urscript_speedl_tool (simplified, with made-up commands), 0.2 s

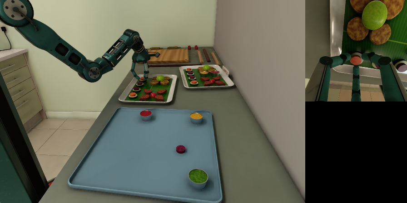R -81 398 1086, 0 100 0, -49 0 -87, 33, tips 0 -25 152, 22 12 152, -22 13 153. Base. Camera 427, -3 46 89, 100 6 0

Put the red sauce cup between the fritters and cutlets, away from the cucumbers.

speedl(in_tool([0.013, 0.022, -0.061, 0.01, 0.02, 0.02]), a=5)
rq_move(197)
set_thumb([0.000, 0.000, 0.000])
set_index([0.000, 0.000, 0.000])
set_middle([0.000, 0.000, 0.000])
set_base([0.000, 0.000, 0.00])
